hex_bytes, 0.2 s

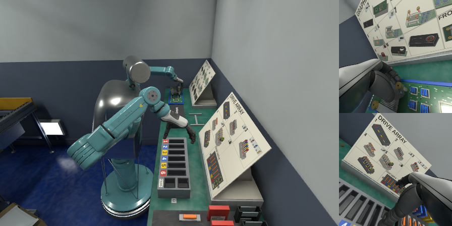R 25 461 558, 0 100 0, 98 0 -19, 96, tips 15 -12 123, 21 106 124, 4 106 125. L 76 635 1466, 0 100 -1, -75 -1 -67, 23, tips 15 -27 124, 23 -66 126, 7 -66 125. Base. Camera 701, -1 52 86, 100 3 0

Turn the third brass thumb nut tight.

8008008008008008000008008008008008008008008008007FF7FA80180680B248C17800800800800800800800800800800800800
